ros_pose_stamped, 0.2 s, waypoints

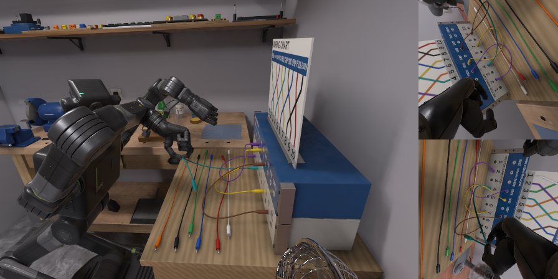R 463 -83 168, 33 -75 -58, 86 48 -14, 0, tips 17 38 107, 19 50 107, 7 45 63, -10 43 56, -22 41 51. L 542 229 195, 56 61 -56, -55 78 30, 12, tips 17 -28 106, 17 -66 108, 7 -44 74, -10 -40 66, -21 -39 60. Base. Camera 612 -694 513, -9 91 -41, 100 8 -4
right_pose: {position: {x: 0.4631, y: -0.0831, z: 0.1683}, orientation: {x: 0.423, y: 0.782, z: -0.282, w: 0.362}}
right_gripper: {position: 0.0000}
right_thumb: {thumb_x: 0.0174, thumb_y: 0.0383, thumb_z: 0.1073}
right_index: {index_x: 0.0194, index_y: 0.0501, index_z: 0.1074}
right_middle: {middle_x: 0.0068, middle_y: 0.0446, middle_z: 0.0628}
right_ring: {ring_x: -0.0098, ring_y: 0.0428, ring_z: 0.0558}
right_little: {little_x: -0.0218, little_y: 0.0414, little_z: 0.0508}
left_pose: {position: {x: 0.5421, y: 0.2289, z: 0.1946}, orientation: {x: -0.200, y: 0.861, z: 0.264, w: 0.386}}
left_gripper: {position: 0.0117}
left_thumb: {thumb_x: 0.0171, thumb_y: -0.0281, thumb_z: 0.1063}
left_index: {index_x: 0.0174, index_y: -0.0660, index_z: 0.1075}
left_middle: {middle_x: 0.0067, middle_y: -0.0436, middle_z: 0.0743}
left_ring: {ring_x: -0.0097, ring_y: -0.0399, ring_z: 0.0659}
left_little: {little_x: -0.0214, little_y: -0.0391, little_z: 0.0599}
base: {forward: 0.0000, left: 0.0000, turn_left: 0.000}

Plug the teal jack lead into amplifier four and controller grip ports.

right_pose: {position: {x: 0.4500, y: -0.1024, z: 0.1535}, orientation: {x: 0.481, y: 0.748, z: -0.305, w: 0.340}}
right_thumb: {thumb_x: 0.0210, thumb_y: 0.0600, thumb_z: 0.0912}
right_index: {index_x: 0.0243, index_y: 0.0316, index_z: 0.0914}
right_middle: {middle_x: 0.0068, middle_y: 0.0444, middle_z: 0.0629}
right_ring: {ring_x: -0.0099, ring_y: 0.0430, ring_z: 0.0554}
right_little: {little_x: -0.0213, little_y: 0.0412, little_z: 0.0511}
left_pose: {position: {x: 0.5413, y: 0.2288, z: 0.1952}, orientation: {x: -0.200, y: 0.861, z: 0.264, w: 0.387}}
left_gripper: {position: 0.0120}
left_thumb: {thumb_x: 0.0173, thumb_y: -0.0272, thumb_z: 0.1060}
left_index: {index_x: 0.0176, index_y: -0.0658, index_z: 0.1073}
left_middle: {middle_x: 0.0067, middle_y: -0.0436, middle_z: 0.0745}
left_ring: {ring_x: -0.0097, ring_y: -0.0400, ring_z: 0.0658}
left_little: {little_x: -0.0211, little_y: -0.0391, little_z: 0.0602}
